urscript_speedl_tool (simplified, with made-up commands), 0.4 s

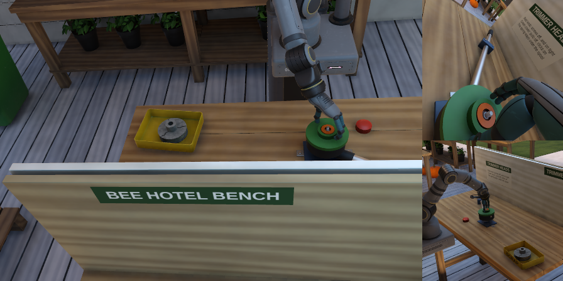R 224 804 734, 0 100 0, 59 0 -81, 65, tips 13 1 104, 18 78 105, 4 78 105. Base. Camera 918, -10 74 67, 99 13 0

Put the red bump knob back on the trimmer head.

speedl(in_tool([0.098, 0.007, -0.056, 0.00, -0.01, -0.74]), a=5)
rq_move(84)
set_thumb([0.000, 0.014, 0.000])
set_index([0.000, -0.011, 0.000])
set_middle([0.000, -0.010, 0.000])
set_base([0.000, 0.000, 0.000])
